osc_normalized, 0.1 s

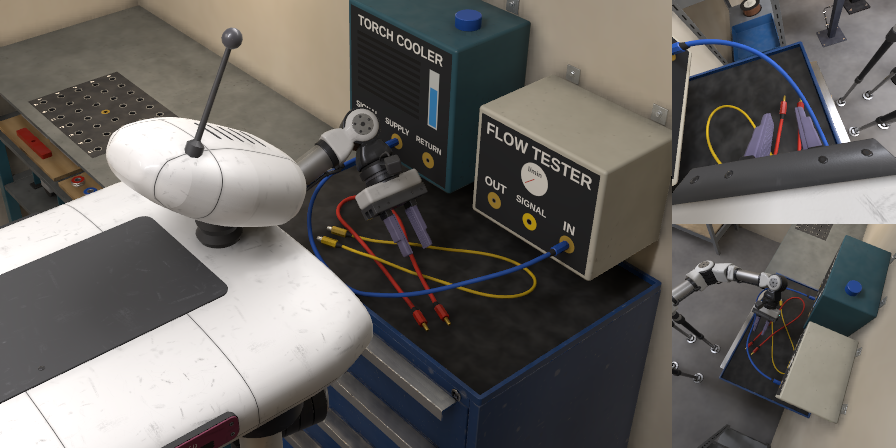R 661 199 1082, -4 -73 -68, -100 6 0, 32. Base. Camera -299 -837 2143, 49 65 -58, 79 -62 -2

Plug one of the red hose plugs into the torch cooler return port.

[0.004, -0.008, -0.122, 0.000, 0.000, 0.000, 0.42, 0.000, 0.000, 0.000]
